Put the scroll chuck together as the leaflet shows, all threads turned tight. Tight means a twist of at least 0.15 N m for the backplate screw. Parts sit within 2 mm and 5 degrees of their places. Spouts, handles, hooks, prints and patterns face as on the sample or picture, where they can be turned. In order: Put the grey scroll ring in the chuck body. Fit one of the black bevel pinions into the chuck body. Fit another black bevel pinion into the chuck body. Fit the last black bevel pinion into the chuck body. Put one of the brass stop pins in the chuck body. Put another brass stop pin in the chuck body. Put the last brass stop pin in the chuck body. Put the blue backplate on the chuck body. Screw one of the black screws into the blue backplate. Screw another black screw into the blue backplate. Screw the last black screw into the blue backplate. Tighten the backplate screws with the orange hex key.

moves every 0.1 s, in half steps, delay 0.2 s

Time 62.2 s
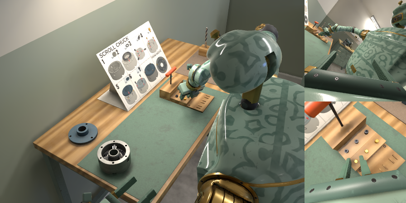C538 R534713531479587546591500542026e606625509 L490677381572478565551452428110e488681283

R502500500500500500474
hold
hold
hold
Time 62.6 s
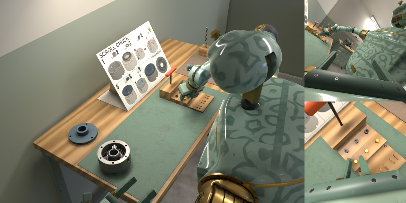C538 R534713531479587546591500542012e606626509 L490677381572478565551452428110e488681283

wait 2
R500484500
R500466498
R493448491500496498500
R480440478500492498500
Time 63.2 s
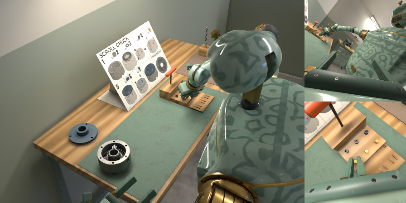C538 R534711531479587546591500541011e606625509 L490677381572478565551452428110e488681283

R456456454498484498500
R435480430496476496500
R424494419496472496500
R422494417496472496500
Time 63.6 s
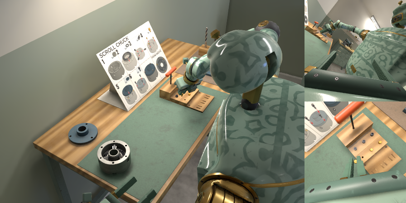C538 R528701524477587543587499549011e606622508 L490677380572478565551452428110e488681284

R422494415496472496500
R422494415496470498500
R422494415496470498500e423582495
R422494415498470498500
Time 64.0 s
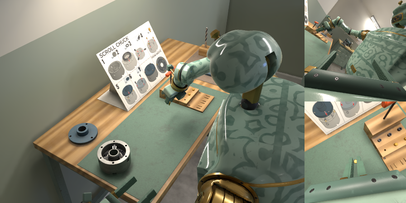C538 R512700506472589535575498566011e597641511 L490677381572478565551452428110e488681284

R422492415498472500500
R424494415498472502500
R424494417498470502500
R424494417498470502500
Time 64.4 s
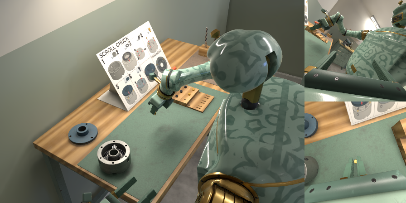C538 R495699488466590526559499580011e580658508 L490677381572478565551452428110e488680284

R424492415498472502500
R424492415498472502500
R426492417500470504500
R426492417501470506500
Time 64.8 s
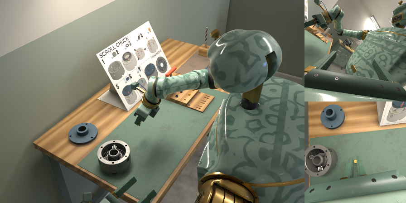C538 R479698470461590518541500591011e560666502 L490677381572478565551452428110e488681284

R424492415501472506500e425522447
R424492415501472506500
R424492415501472506500
R426494419501472508500
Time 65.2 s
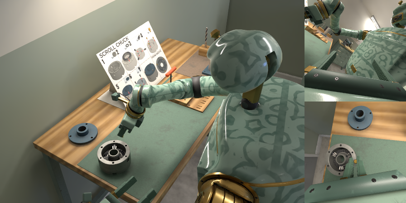C538 R463697452456589509521500598011e543670492 L490677381572478565550452428110e488681284

R435504428501474508500
R446516441501480508500
R469520467501488506500
R491520489
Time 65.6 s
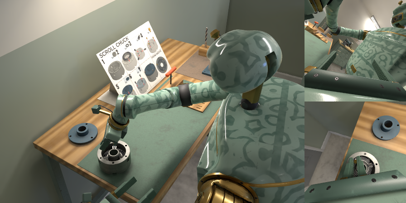C538 R449697436451587501501500600011e530671480 L490677380572478565551452428110e488681284

hold
R502504502
hold
R500500500
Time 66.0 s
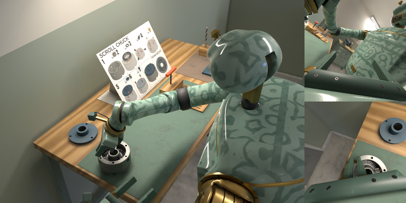C538 R446700433449586499498499600011e528673477 L490677381572478565551452428110e488681284

hold
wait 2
R502504500
R504510500
R504512502
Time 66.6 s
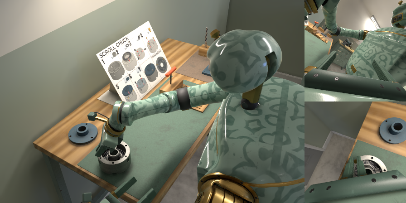C538 R446700433449586499498500600011e528673477 L490677381572478565551452428110e488681284

R502512502
R502514500
R500514500
R500508500
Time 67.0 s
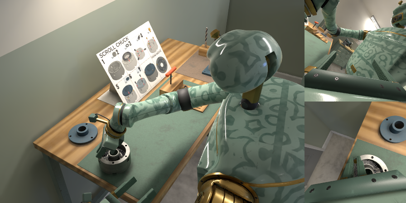C538 R446702433449586499498500600011e529674477 L490677381572478565551452428110e488681284

hold
hold
hold
R502500500500500500513
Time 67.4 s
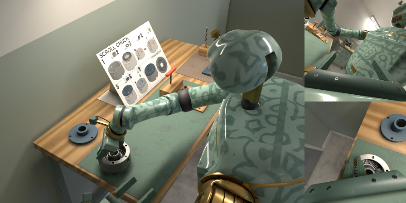C538 R446704433449586499498500600011e529675476 L490677381572478565551452428110e488681284

hold
hold
R500498500
R500488502e498500498
R502466504500502498500e494492501
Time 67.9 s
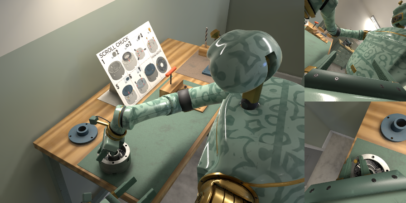C538 R446705433449586499498500600024e530675476 L490677381572478565551452428110e488681284

R520464520498508498500
R547480550498518496503
R569500576497524492500
R576504587497528492500
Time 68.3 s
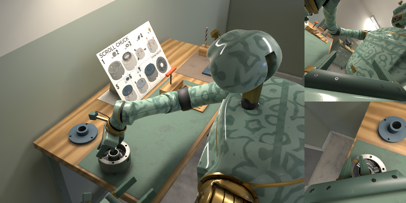C538 R448700435450587500500500600024e530674478 L490677380572478565551452428110e488680284

R578506587497528492500
R576506587497530494500
R578506587499530494500e575490549
R578506587499530494500e579486545
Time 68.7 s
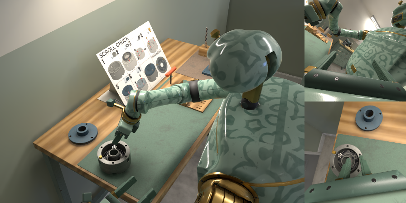C538 R463700452455589507519502598027e542673490 L490677381572478565551452428110e488681284

R578506587499530494500e582478545
R579504589499530494500e584468542
R578504587500530496500e588464536
R578504587502530498500
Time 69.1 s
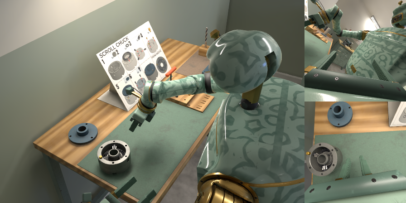C538 R478701470460590516540502592027e559669500 L490677381572478565551452428110e488681283

R578504587502530498500
R578506587502530498500
R578504587502530498500
R578504587504530500500
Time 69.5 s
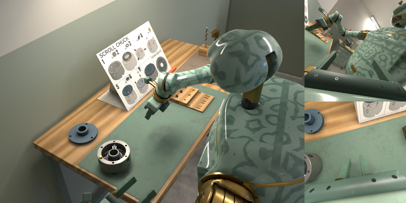C538 R495702489466591524559500581027e578660507 L490677381572478565551452428110e488680284

R578502587504530500500
R576502585504528502500
R576504585504528502500
R578504587504530502500
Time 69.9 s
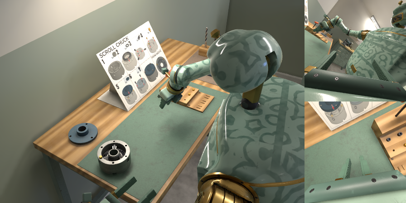C538 R511703507472590533575499566027e595645510 L490677381572478565551452428110e488680284

R578502585504530502500
R578502585504528504500
R574508579504526504500
R565518570504524504500
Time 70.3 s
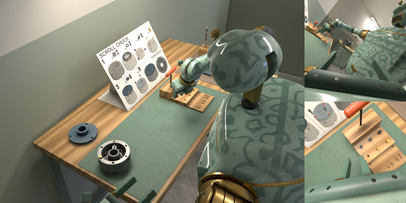C538 R527703526478589541587499549027e605626509 L490677381572478565551452428110e488680284

R547524550504516502500
R522522522502508502500
R504516504
hold
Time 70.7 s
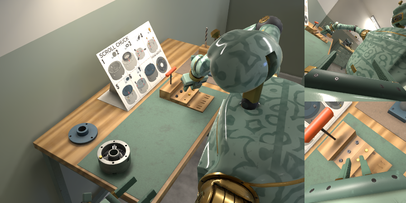C538 R540707540483587546594500534027e607617507 L490677381572478565551452428110e488680284

hold
hold
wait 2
R500508498502500500500
R500518498
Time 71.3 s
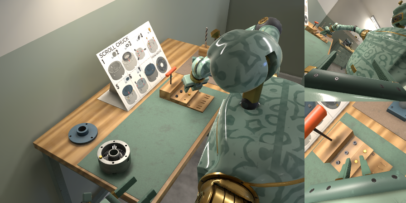C538 R540709541483587547594501533027e607618508 L490677381572478565551452428110e488680284

R500522498502498498500
R502518500
R502510500500500500500
hold
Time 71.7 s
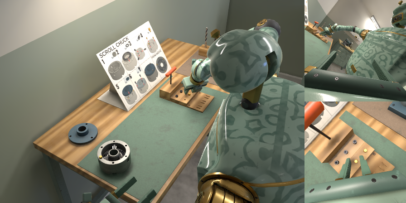C538 R540712541483586547594500534027e607621508 L490677381572478565551452428110e488680284

hold
R500498500500500500473
hold
hold
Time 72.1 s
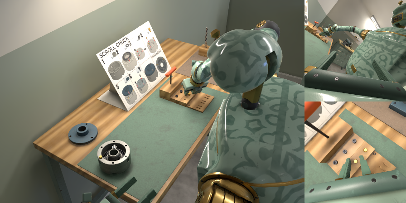C538 R540713541483586547594500534027e606622508 L490677381572478565551452428110e488680284

hold
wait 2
R500484500
R500466498
R491448485498496500500
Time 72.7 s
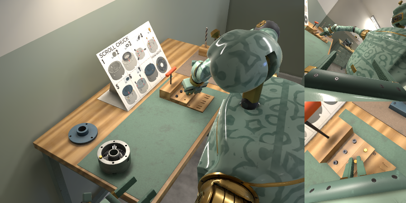C538 R540713541483586547594500534011e606621508 L490677381572478565551452428110e488680284

R479440468498490498500
R460456441496480496500
R442480415493472495500
R433494404493468495500
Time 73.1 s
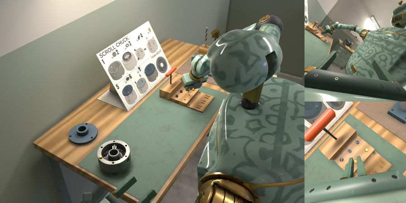C538 R538704538482587546593499537011e608615507 L490677381572478565551452428110e488680284

R432496400494466497500
R432494400496466498500
R432494400496466498500
R430494400496466498500e454606506
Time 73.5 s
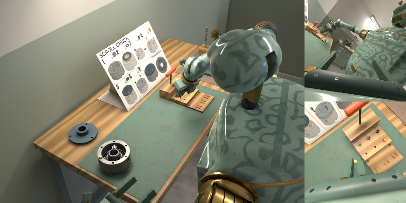C538 R525701518476589538583498556011e605624509 L490677381572478565551452428110e488681284

R430494400496466500500
R433494402498466500500
R434494400498466500500
R432494400498466502500
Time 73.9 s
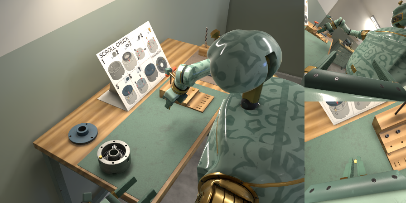C538 R511700497469591529566499575011e595646510 L490677381572478565550452428110e488681284

R432492400498466504500
R435492402498466504500
R435492402498466504500
R435492402500466504500
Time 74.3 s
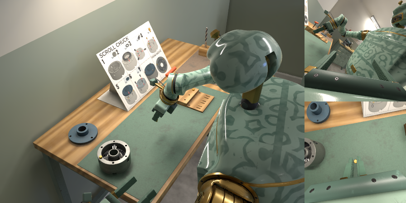C538 R497699476462591519546500589011e576663506 L490677381572478565551452428110e488681284

R434492400501468506500e411540450
R432492400501468508500e416538444
R435494402501468510500e424530443
R441502411503470508500e439526445
